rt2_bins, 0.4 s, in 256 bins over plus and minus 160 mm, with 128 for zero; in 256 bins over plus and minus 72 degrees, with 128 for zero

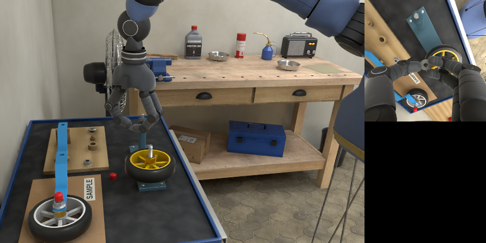R 772 -195 129, 0 -1 -100, -79 61 -1, 11, tips 0 -19 158, 15 15 160, -15 14 160. Camera 910 666 531, -27 -87 -40, -96 28 5

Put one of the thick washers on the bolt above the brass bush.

0 107 168 119 127 128 128 255 128 128 128 128 128 128 128 128 128
